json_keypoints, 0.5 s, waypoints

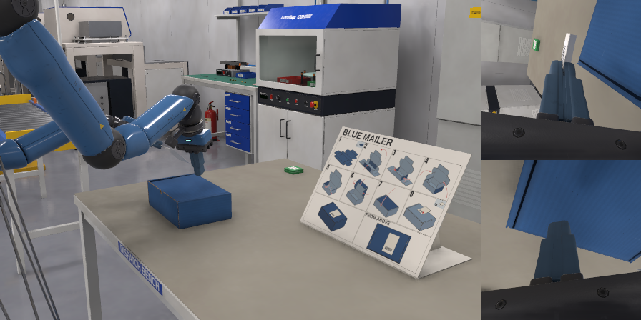R 582 66 949, 22 14 -97, -57 82 -1, 0. L 525 239 1001, 89 -17 -42, -44 -5 -90, 0. Base. Camera -45 -1251 1342, 49 84 -24, 86 -51 -1
{"right": {"points": [555.8, 48.3, 1065.0, 587.5, 57.3, 949.2, 576.1, 73.7, 949.1]}, "left": {"points": [418.1, 259.5, 1051.1, 520.5, 238.2, 991.4, 529.4, 239.2, 1009.7]}, "base": [0.0, 0.0, 0.000]}

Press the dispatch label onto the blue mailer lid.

{"right": {"points": [555.8, 47.6, 1065.1, 587.6, 56.5, 949.3, 576.0, 73.2, 949.2]}, "left": {"points": [433.8, 157.9, 1019.6, 534.9, 124.9, 963.1, 543.1, 124.7, 981.3]}}
